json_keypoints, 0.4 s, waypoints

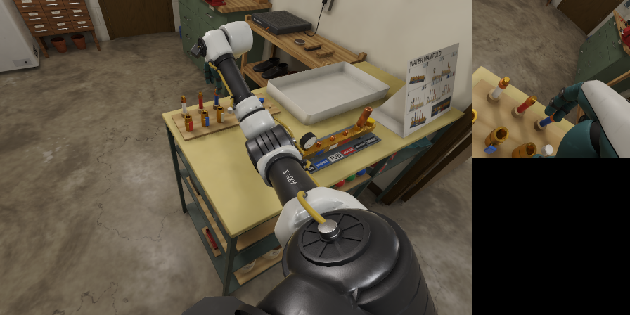R 608 -585 186, 4 -3 -100, 92 -39 5, 51, tips 15 14 125, 23 80 126, 7 80 126, -10 40 66, -21 39 60. Base. Head -50 44. Camera 107 -65 605, 40 -55 -73, -76 -64 7
{"arm": {"points": [603.0, -582.0, 305.4, 575.0, -571.2, 184.0, 640.4, -598.9, 187.2], "thumb": [14.9, 13.8, 124.5], "index": [23.3, 80.2, 125.8], "middle": [6.6, 79.6, 125.6], "ring": [-9.8, 40.2, 65.9], "little": [-20.9, 38.8, 59.8]}, "base": [0.0, 0.0, 0.000], "head": [-0.873, 0.767]}

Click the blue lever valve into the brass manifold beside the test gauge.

{"arm": {"points": [596.1, -586.1, 306.6, 568.7, -575.1, 185.0, 634.0, -602.6, 188.5], "thumb": [14.7, 13.7, 124.3], "index": [23.4, 80.4, 125.9], "middle": [6.1, 80.2, 125.5], "ring": [-9.9, 40.3, 65.9], "little": [-20.6, 38.7, 59.9]}, "base": [5.2, 11.6, 0.048], "head": [-0.872, 0.767]}
